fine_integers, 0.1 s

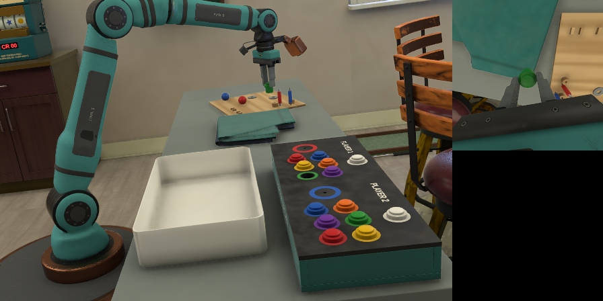R 790 272 879, 0 0 -100, -37 93 0, 33. Base. Camera 393 -1473 1238, 11 94 -32, 98 -16 -12
78974,27202,87946,-5852,30824,57,3348,0,0,0

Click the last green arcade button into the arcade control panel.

77828,19538,87982,-5990,30887,-37,2380,-3,5,0
